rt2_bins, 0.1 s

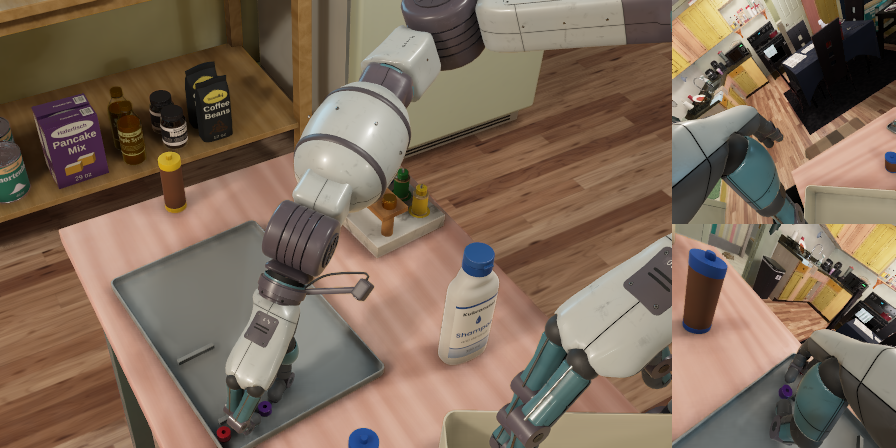R 798 -246 883, 6 3 -100, 87 49 7, 15, tips 24 33 133, 26 83 135, 9 54 93. L 686 158 1331, 0 0 -100, -100 0 0, 119, tips 22 14 152, 30 -130 154, 6 -130 154. Base. Camera 1052 411 1886, -35 -64 -68, -88 47 2

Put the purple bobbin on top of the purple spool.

0 128 128 128 128 128 128 229 128 131 128 128 125 128 128 128 128 128 128 128 128 128 128 0 128 128 128 128 128 128 128 128 128 128 128 128
